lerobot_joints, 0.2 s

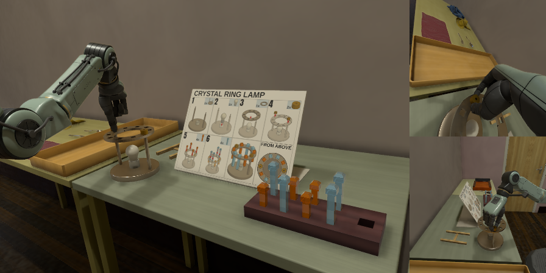R joints -33 41 77 16 -85 -23, 637 453 161, 0 0 -100, 50 86 0, 9, tips 17 36 148, 23 74 150, 8 54 84, -14 50 75. Torso joints 630. Base. Camera 297 -530 397, 56 77 -29, 79 -61 -9
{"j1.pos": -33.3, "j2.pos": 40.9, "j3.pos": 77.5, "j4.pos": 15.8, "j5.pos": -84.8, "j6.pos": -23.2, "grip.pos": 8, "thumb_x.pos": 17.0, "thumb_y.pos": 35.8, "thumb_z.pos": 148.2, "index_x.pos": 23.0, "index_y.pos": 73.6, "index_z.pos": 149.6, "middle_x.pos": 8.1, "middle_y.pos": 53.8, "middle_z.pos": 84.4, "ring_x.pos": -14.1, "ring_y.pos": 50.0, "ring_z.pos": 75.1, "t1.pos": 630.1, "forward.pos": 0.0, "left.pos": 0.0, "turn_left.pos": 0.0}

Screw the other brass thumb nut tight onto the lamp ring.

{"j1.pos": -33.4, "j2.pos": 40.9, "j3.pos": 77.6, "j4.pos": 15.7, "j5.pos": -85.0, "j6.pos": -23.1, "grip.pos": 0, "thumb_x.pos": 20.0, "thumb_y.pos": 34.8, "thumb_z.pos": 148.2, "index_x.pos": 21.0, "index_y.pos": 75.6, "index_z.pos": 149.6, "middle_x.pos": 8.1, "middle_y.pos": 53.7, "middle_z.pos": 83.5, "ring_x.pos": -14.1, "ring_y.pos": 50.0, "ring_z.pos": 75.2, "t1.pos": 630.2, "forward.pos": 0.0, "left.pos": 0.0, "turn_left.pos": 0.0}
